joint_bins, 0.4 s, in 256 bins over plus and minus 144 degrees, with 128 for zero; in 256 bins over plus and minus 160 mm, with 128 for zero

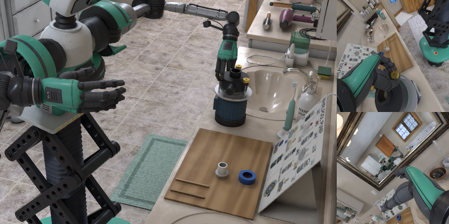R joints 20 51 40 117 -80 68 -112, 426 -333 585, 31 95 -4, 95 -31 6, 96, tips 15 -12 123, 21 106 124, 4 106 125, -13 107 122, -28 104 102. L joints 80 95 -81 81 128 -85 -90, 360 520 226, -2 1 -100, -29 96 2, 25, tips 16 -27 124, 24 -67 125, 6 -68 126, -10 -42 56, -22 -41 51. Torso joints 286. Base. Camera 1016 -1106 1077, -41 75 -51, 87 50 4

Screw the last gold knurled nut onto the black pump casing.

128 128 128 128 128 128 128 255 128 128 128 128 128 128 128 128 128 128 128 128 128 128 128 126 141 127 146 119 154 165 84 128 129 128 128 128 128 128 128 128 128 128 131 127 129 132 128 128 128 128
